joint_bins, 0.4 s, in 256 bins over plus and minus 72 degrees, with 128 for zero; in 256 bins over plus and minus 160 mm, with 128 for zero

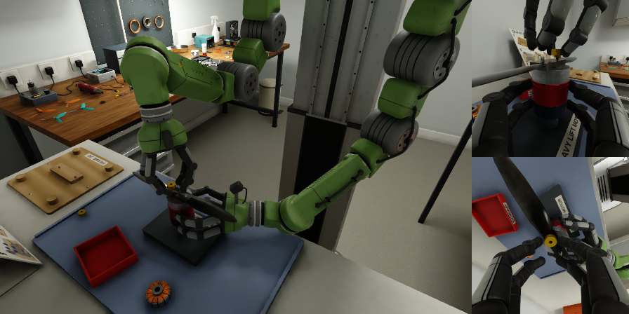R joints 1 -17 57 78 132 147 -29, 477 -158 165, 9 17 -98, -90 44 0, 22, tips 18 -19 147, 18 19 146, -18 16 146, -18 -16 146. L joints -27 -2 -3 74 131 -44 -24, 466 -147 86, 51 -86 0, -86 -51 0, 49, tips 18 32 146, 18 -33 146, -18 -34 146, -18 33 146. Torso joints 833. Base. Camera 784 212 549, -69 -46 -56, -56 83 0

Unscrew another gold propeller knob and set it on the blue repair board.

121 134 108 149 115 124 219 45 128 128 128 128 128 128 128 128 128 128 128 128 128 128 128 128 128 128 128 70 128 128 128 128 128 128 128 128 128 128 128 128 128 128 128 128
